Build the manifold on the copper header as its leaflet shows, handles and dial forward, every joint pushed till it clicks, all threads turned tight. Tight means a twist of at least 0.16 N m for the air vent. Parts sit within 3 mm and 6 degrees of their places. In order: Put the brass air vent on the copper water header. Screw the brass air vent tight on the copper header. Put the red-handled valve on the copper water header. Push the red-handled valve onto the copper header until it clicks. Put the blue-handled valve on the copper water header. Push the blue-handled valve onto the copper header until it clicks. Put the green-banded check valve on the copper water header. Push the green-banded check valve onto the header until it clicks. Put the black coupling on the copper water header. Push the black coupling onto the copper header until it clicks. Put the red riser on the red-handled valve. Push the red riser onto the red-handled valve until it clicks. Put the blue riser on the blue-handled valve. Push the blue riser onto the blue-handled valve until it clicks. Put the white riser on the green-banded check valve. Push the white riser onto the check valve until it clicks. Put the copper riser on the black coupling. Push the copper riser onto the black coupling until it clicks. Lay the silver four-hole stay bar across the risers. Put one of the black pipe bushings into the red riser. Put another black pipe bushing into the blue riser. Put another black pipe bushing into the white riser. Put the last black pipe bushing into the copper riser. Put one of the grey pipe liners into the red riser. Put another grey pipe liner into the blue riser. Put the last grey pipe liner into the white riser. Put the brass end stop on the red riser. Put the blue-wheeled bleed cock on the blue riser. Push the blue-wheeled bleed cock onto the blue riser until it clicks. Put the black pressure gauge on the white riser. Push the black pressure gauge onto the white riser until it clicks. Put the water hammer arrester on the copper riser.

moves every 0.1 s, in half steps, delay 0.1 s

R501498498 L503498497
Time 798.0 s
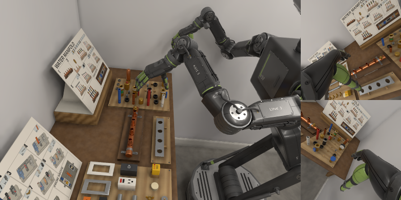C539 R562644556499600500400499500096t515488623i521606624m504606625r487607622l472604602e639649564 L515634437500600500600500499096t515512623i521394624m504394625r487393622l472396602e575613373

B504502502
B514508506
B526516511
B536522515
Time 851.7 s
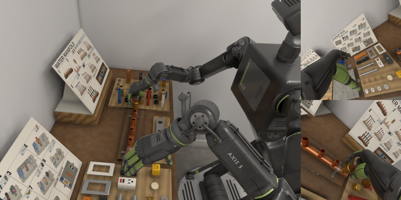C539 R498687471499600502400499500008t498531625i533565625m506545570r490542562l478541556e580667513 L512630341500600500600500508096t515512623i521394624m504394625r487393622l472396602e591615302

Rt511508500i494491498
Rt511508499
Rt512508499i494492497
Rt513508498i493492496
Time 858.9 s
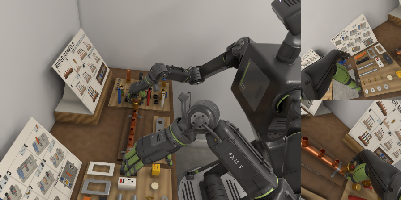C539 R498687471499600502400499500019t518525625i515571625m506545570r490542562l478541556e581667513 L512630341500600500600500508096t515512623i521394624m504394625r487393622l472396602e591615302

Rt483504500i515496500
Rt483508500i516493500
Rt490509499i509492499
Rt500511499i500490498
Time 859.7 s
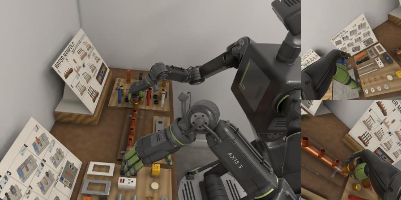C539 R498687471499600502400499500005t500534624i531562625m506545570r490542562l478541556e580667513 L512630341500600500600500508096t515512623i521394624m504394625r487393622l472396602e591615302

Rt512508499i493492497
R500500502500502500500t514508498i493492497
Rt515509497i492492496
Rt516510497i492492497
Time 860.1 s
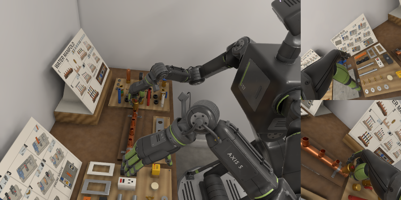C539 R498687471499600502400499500008t502532624i527564625m506545570r490542562l478541556e580667513 L512630341500600500600500508096t515512623i521394624m504394625r487393622l472396602e591615302

R503498504t517511497i492491497
Rt516512497
Ri497488497
Rt509507498i499492498
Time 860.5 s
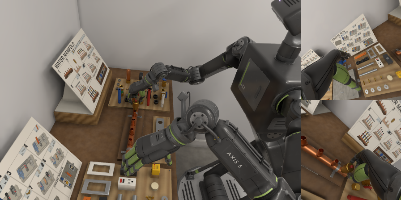C539 R497687473499600502400499500011t508530624i518567625m506545570r490542562l478541556e581667513 L511630341500600500600500508096t515512623i521394624m504394625r487393622l472396602e591615302

Rt509498500i499500500
Rt509493501i499506500
Rt508494501i499506500
Rt503497500
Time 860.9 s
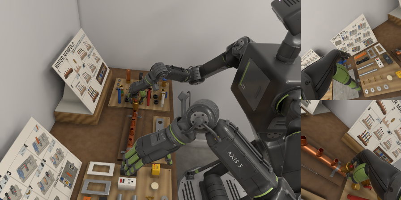C539 R498687472499600502400499500016t515526624i514570625m506545570r490542562l478541556e581667513 L512630342500600500600500508096t515512623i521394624m504394625r487393622l472396602e591615302

Rt499498500
Ri501500500
Rt500501500i500499500
Rt499499500i501499500m500500502r500499501l500500501
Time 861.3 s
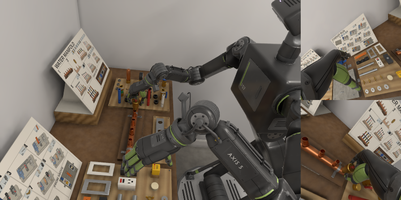C539 R498687471499600502400499500021t517523624i514573625m506545570r490542562l478541556e580667513 L512630341500600500600500508096t515512623i521394624m504394625r487393622l472396602e591615302

Rt498499500m500499504r500498504l500500502
hold
Rt498505500i500491500m500500503l501498503
Rt499505500m500500501r500500501
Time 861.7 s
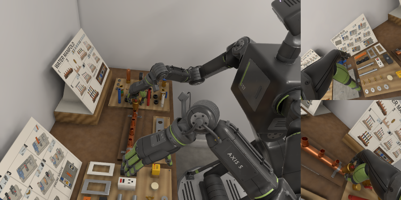C539 R498687471499600502400499500021t516522624i515572625m506543573r490540565l478541558e580667513 L512630341500600500600500508096t515512623i521394624m504394625r487393622l472396602e591615302

Rt500505500i500496500
Rt500505499i501494499
Rt502523492i504477492m500500498r500500498l500501498
Rt504538483i507462482m500500497r500500497l501500497
R502498502500502500500t505543478i508456476m500500497r500500497l501500497
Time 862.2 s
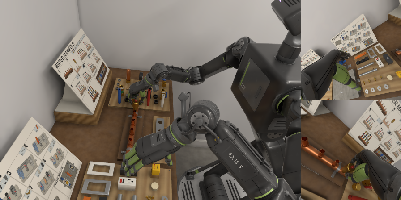C539 R498687472499600502400499500014t515527624i515568625m506544574r490540566l479539559e580667513 L512630341500600500600500508096t515512623i521394624m504394625r487393622l472396602e591615302

R502498500500510500500m500500497r500500497l501500497
R500498502500516502500m500500497r500500497
R500498502498516502500m500500497r500500497l500500498
R500498502500516500500t507541479m500500497r500500497l500500498
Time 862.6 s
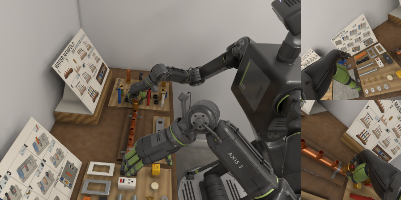C539 R498687471498600502400498508012t514529624i516568625m507544569r490540561l479539555e580668511 L512630341500600500600500508096t515512623i521394624m504394625r487393622l472396602e591615302

R500498502500516500500t507540480i507458478m500500497l500500498
R500498502500518500500t508538482i507459480m500500497r500501498l500501498
R501498504500518500500t509537483i506461481m500500497
R501498504500514500500i506462482m500501498r499501498l500501499
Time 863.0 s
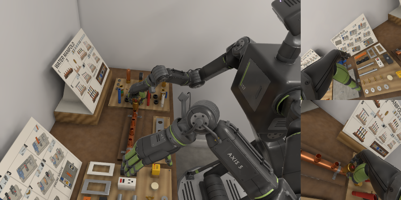C539 R498687471499600502402498521012t511529624i516568625m507544565r491540558l479540552e580669508 L512630341500600500600500508096t515512623i521394624m504394625r487393622l472396602e591615302

R501498504500510500500t511535484m500501498l500501499
R501498504500508500500t511535485i505464484r500501499
R501498506500508500500t512535485r500502499l500501499
R502498502500500500500t513535485i505465484
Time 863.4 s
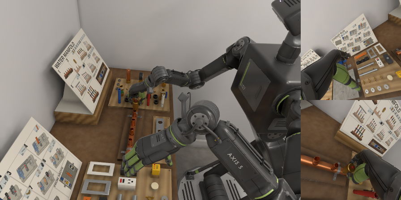C539 R498687471499600501404498527013t510528624i517567625m507545563r490541557l478541551e579669506 L512630341500600500600500508096t515512623i521394624m504394625r487393622l472396602e591615302

R502498502
hold
hold
Rt514536484
Rt511529489i503471489
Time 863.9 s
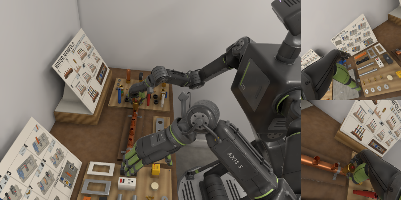C539 R498687471499600501403498526013t511528624i517567625m507545563r490543556l478542551e579669506 L512630341500600500600500508096t515512623i521394624m504394625r487393622l472396602e591615302

Rt505512497i501489497
Rt499499500i498501500
Rt497497500i496503500
Rt499495500i499504500
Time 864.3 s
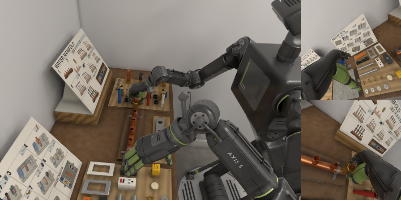C539 R498687471499600501404498526016t511526624i518569626m507545563r490543556l478542551e579669506 L512630341500600500600500508096t515512623i521394624m504394625r487393622l472396602e591615302

Rt502489500i498510500m500499505r500498503l500499501
Rt504491500m500498507r500498506l501498505
Rt503495500i498503499m500499508r500498506l500499504
Rt502500501i499499500m500500506r500500503l500499503
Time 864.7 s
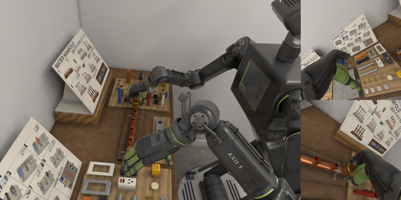C539 R498687471499600502404498526029t513516624i516578626m507543568r490540560l479540554e579669506 L512630341500600500600500508096t515512623i521394624m504394625r487393622l472396602e591615302

R502490502t501501500m500501504r500500502l501498503
R502480502t501501500r500500502
R500466502r500500502l501499502
R502458502m500500501r500500502
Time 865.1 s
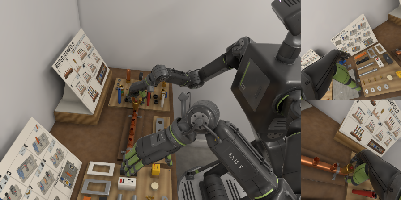C539 R498684471499600502404498526028t514517624i515576626m507544573r490540564l479538557e578669506 L512630341500600500600500508096t515512623i521394624m504394625r487393622l472396602e591615302

R502462502r500500502l500501501
R502472502
R502484502l500501501
hold
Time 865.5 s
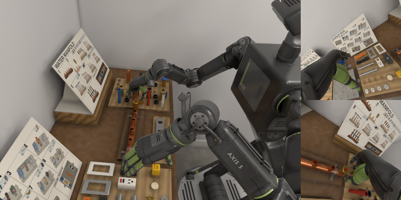C539 R498677471499600501404498526028t515517624i515576626m507544574r490540566l479539559e575667505 L512630341500600500600500508096t515512623i521394624m504394625r487393622l472396602e591615302

R500498502l500500501
hold
hold
R502498502t500497501i500504501m499500504
Rt500489501i502513501m499504520
